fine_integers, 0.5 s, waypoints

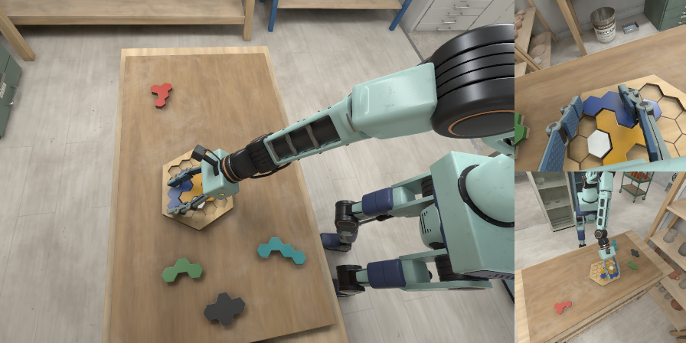R 744 45 60, 72 18 -67, 24 -97 0, 65. Base. Camera 584 288 719, -5 -47 -88, -99 -11 12
74362,4474,5953,-27588,-3379,-12273,6498,0,0,0

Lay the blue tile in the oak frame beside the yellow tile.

74393,4480,5739,-27587,-3396,-12271,7998,0,0,0
